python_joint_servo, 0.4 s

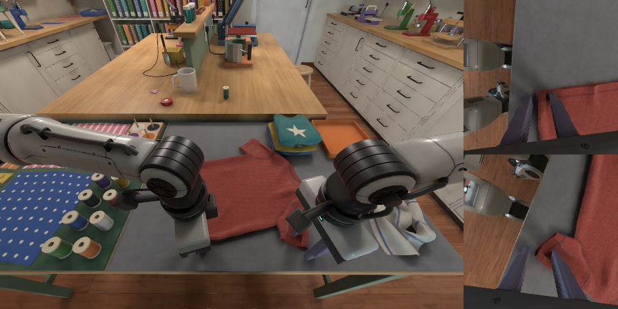R joints 108 47 -113 141 -89 75 -14, 281 -166 837, 0 0 -100, 97 26 0, 41. L joints 89 28 -93 130 87 -88 27, 290 71 835, 0 0 -100, 97 26 0, 32. Torso joints 287. Base. Head 0 46. Camera 151 0 1258, 70 0 -72, 0 -100 0
right.servo_j([1.886, 0.823, -1.964, 2.456, -1.558, 1.305, -0.242])
right.gripper.move(0.041)
left.servo_j([1.549, 0.487, -1.621, 2.267, 1.520, -1.535, 0.469])
left.gripper.move(0.032)
torso.move(0.287)
base.move(0.000, 0.000, 0.000)
head.move(-0.001, 0.798)

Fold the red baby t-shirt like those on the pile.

right.servo_j([1.879, 0.822, -1.968, 2.455, -1.567, 1.303, -0.241])
left.servo_j([1.544, 0.487, -1.626, 2.265, 1.512, -1.532, 0.467])
head.move(-0.001, 0.800)
